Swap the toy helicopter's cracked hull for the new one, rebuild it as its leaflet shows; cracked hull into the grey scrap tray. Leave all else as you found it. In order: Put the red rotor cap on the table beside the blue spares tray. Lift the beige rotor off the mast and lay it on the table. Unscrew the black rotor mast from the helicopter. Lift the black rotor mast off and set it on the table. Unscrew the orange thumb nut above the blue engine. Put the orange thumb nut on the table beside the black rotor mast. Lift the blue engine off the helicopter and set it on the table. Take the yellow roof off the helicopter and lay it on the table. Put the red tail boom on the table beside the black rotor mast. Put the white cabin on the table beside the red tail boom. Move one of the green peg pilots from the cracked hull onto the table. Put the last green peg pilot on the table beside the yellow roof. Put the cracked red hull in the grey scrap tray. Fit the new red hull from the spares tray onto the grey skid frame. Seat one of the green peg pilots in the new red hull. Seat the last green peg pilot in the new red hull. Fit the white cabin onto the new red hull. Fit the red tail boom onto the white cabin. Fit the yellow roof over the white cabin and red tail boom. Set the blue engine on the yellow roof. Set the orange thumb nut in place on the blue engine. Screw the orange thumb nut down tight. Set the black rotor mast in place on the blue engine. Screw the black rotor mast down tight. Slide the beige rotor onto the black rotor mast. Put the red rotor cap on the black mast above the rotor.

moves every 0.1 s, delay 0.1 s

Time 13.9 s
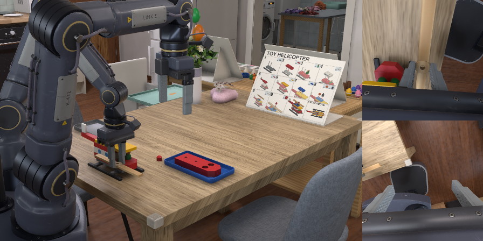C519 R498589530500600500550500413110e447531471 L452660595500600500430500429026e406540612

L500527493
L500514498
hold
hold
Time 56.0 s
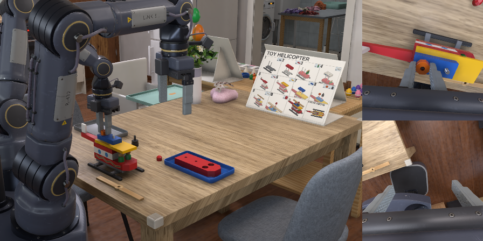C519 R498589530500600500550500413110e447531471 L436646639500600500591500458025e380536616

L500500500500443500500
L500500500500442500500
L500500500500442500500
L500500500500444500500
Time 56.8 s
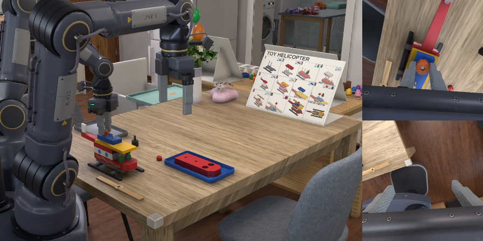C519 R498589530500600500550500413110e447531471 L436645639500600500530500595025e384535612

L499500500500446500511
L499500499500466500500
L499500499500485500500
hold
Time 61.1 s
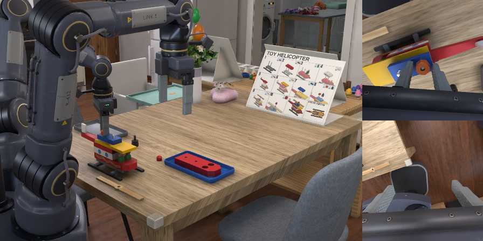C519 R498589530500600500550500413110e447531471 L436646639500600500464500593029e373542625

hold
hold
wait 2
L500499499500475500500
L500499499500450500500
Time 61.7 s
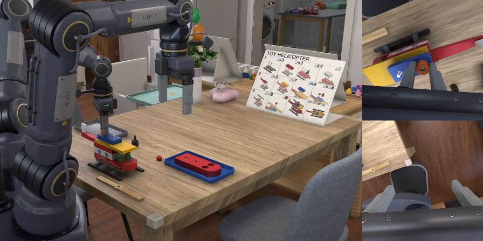C519 R498589530500600500550500413110e447531471 L436646639500600500462500592025e373542625

L500499499500441499500
L500499499500441499500
L500499500500440500500
L500499500500440500500
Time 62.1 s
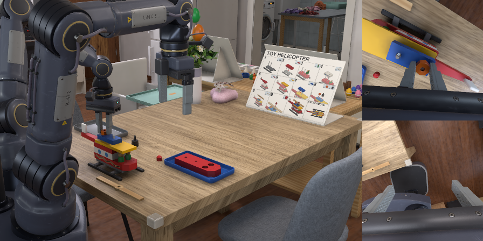C519 R498589530500600500550500413110e447531471 L436646639500600500404500529025e375540623

L499499499501441500500
L499499499501442500500
L499499499501441500500e501498498
L499499499500441500500
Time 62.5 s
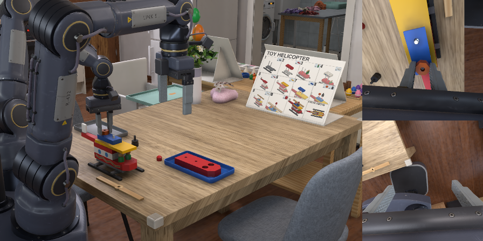C519 R498589530500600500550500413110e447531471 L436646639500600500417500444025e377539621

L499499499500441500500
L499499499500440500500
L499499499500441500500
L499499499500440500500
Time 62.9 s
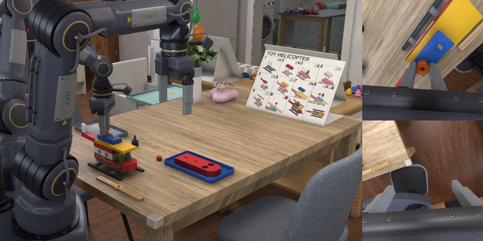C519 R498589530500600500550500413110e447531471 L436645639500600500502500400025e378538619

L499499499500439500500
L499499499500441500500
L499499499500442500500
L499499499500440500500
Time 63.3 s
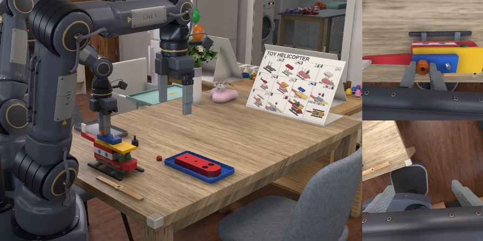C519 R498589530500600500550500413110e447531471 L436645639500600500579500439025e379537617

L499499499500439500500
L500499499500439501500
L500499499500441500500
L500499499500441500500
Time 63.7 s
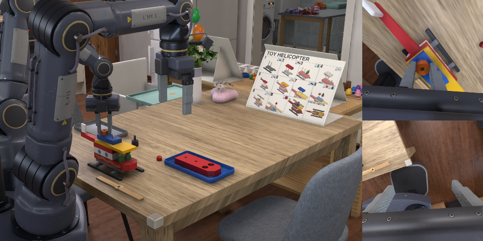C519 R498589530500600500550500413110e447531471 L436645639500600500597500523025e381536614

L500499499500440500500
L500499499500441500500
L500499500500440500500
L500499500500440500500e503500498
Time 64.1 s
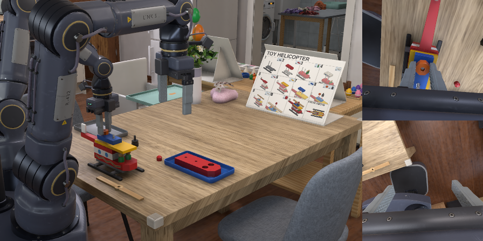C519 R498589530500600500550500413110e447531471 L436645639500600500553500585025e382535613

L500499500500440500500
L500500499500445500511
L500500499500463500500
L499500499500484500500
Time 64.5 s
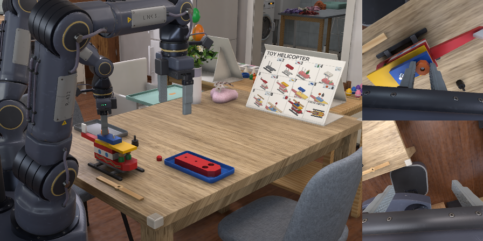C519 R498589530500600500550500413110e447531471 L436645639500600500469500595025e384534611

hold
L499499500
L499499500
hold
hold
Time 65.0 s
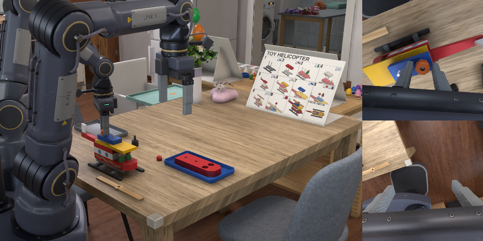C519 R498589530500600500550500413110e447531471 L436645639500600500465500594036e384534611

hold
L499499499500525500500
L499499499500549500500
L499499500500558500500
L500500499500560500500
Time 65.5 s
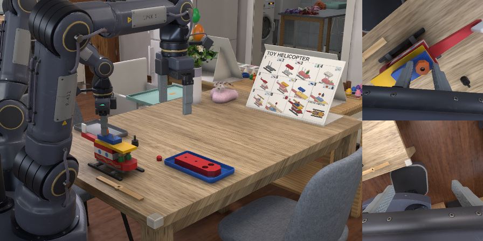C519 R498589530500600500550500413110e447531471 L436645639500600500511500599036e383535612

L500500499500560500500
L499499499500559500500
L499499500499559500500
L499499500500560500500
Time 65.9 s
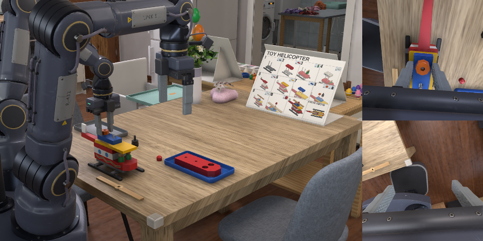C519 R498589530500600500550500413110e447531471 L436645639500600500585500553036e382536614

L500499500500559500500
L500499499500560500500
L500500499500559500500
L499500499500560500500
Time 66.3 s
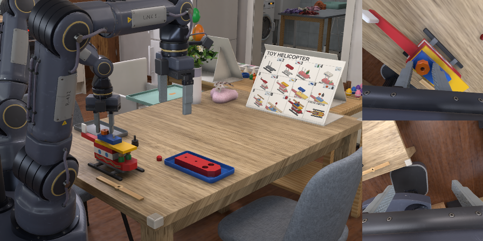C519 R498589530500600500550500413110e447531471 L436645639500600500595500468036e380536616

L499499499500560500500
L499499499500559500500
L499499500500559500500e495504507
L499500500500560500500
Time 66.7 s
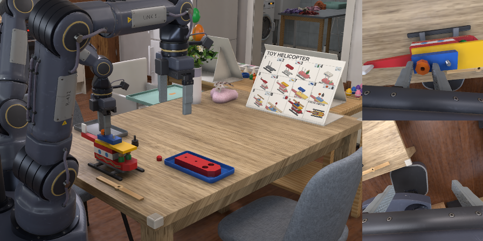C519 R498589530500600500550500413110e447531471 L436645639500600500545500411036e379537617

L499500500500560500500
L500499499500559500500
L500499499500560500500
L499499499500559500500
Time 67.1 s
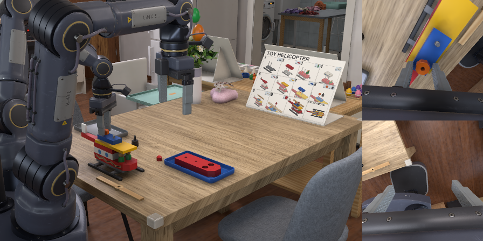C519 R498589530500600500550500413110e447531471 L436645639500600500448500415036e377539620

L499499499500559500500
L500499499500560500500
L500500500500560500500
L499500500500560500500
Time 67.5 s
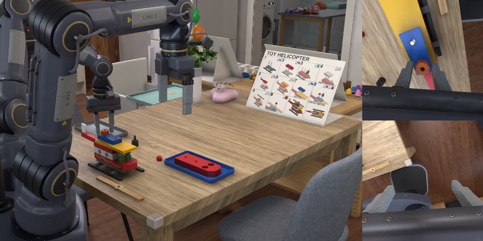C519 R498589530500600500550500413110e447531471 L436645639500600500401500487036e376540622

L499499499500559499500
L499499499500559499500
L499499499500560500500e494505508
L500499499500556500479
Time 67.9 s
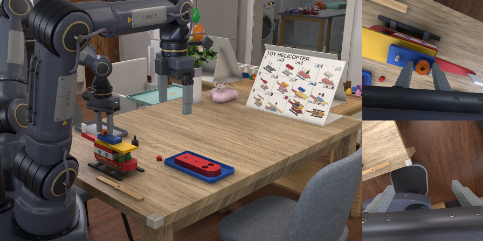C519 R498589530500600500550500413110e447531471 L436645639500600500428500569036e373541624

L500499500500536500500
L499499499500515500500
L499500499
L499500500500501500500
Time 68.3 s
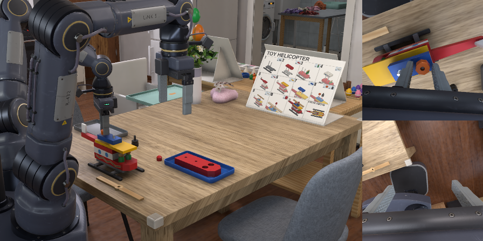C519 R498589530500600500550500413110e447531471 L436645639500600500465500594025e373542625

hold
hold
hold
hold
L500500499500475500500
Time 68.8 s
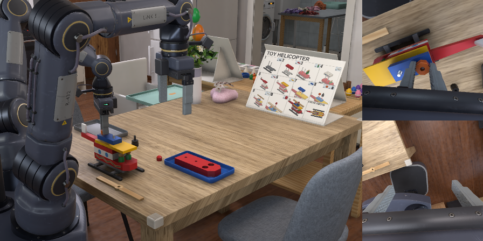C519 R498589530500600500550500413110e447531471 L436645639500600500466500594025e373542625

L500500499500450500500
L500500499500440500500
L499500500501441500500
L499500500501441500500
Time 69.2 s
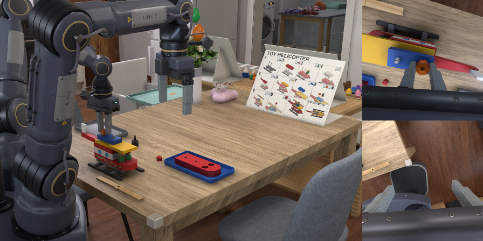C519 R498589530500600500550500413110e447531471 L436645639500600500408500539025e374540623

L499500500500441500500
L499500500500440500500
L499500500501440500500
L499500500500440500500
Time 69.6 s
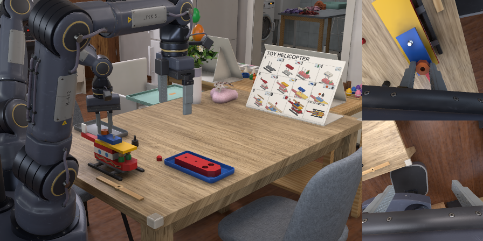C519 R498589530500600500550500413110e447531471 L436645639500600500407500464025e376539621

L499500500500440500500
L499500500500441500500
L499500499500441500500
L499500499500441501500
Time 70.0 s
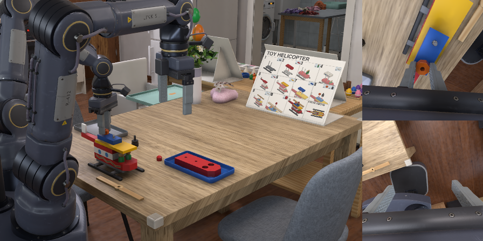C519 R498589530500600500550500413110e447531471 L436645639500600500470500405025e377538619

L499500499500441500500
L499500499500440500500
L499500499500441500500
L499500499500441500500e502500499
